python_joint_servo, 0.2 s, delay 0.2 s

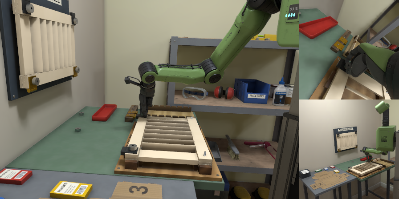R joints 6 34 88 -106 107, 387 -480 61, 2 2 -100, -41 -91 -3, 13, tips 10 30 123, 25 59 125, 4 59 124, -10 43 55. Torso joints 829. Base. Camera 745 459 364, -37 -90 -23, -93 37 4
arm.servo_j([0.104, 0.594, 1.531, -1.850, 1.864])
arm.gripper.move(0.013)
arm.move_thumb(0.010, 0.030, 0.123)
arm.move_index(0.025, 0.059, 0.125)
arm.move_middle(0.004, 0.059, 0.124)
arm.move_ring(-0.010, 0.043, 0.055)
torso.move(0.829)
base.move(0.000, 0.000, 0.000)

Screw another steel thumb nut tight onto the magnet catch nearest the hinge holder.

arm.servo_j([0.121, 0.590, 1.505, -1.861, 1.885])
arm.gripper.move(0.000)
arm.move_thumb(0.024, 0.063, 0.109)
arm.move_index(0.020, 0.040, 0.116)
arm.move_middle(0.005, 0.044, 0.117)
arm.move_ring(-0.010, 0.043, 0.056)
